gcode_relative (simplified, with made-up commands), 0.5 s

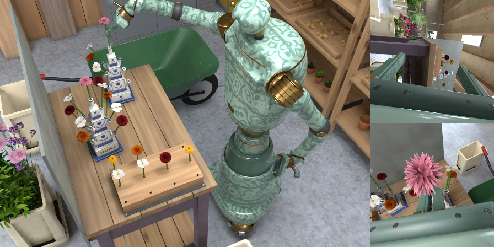R 584 -452 1270, 74 -18 -65, -26 -97 -2, 5. L 80 264 783, 97 15 17, -15 -13 98, 110. Base. Camera 812 1092 2330, -24 -62 -75, -92 39 -3

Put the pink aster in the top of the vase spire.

T1 G91 G1 X0.2 Y-0.3 Z-32.2 A0.0 B0.0 C0.0 S6.6
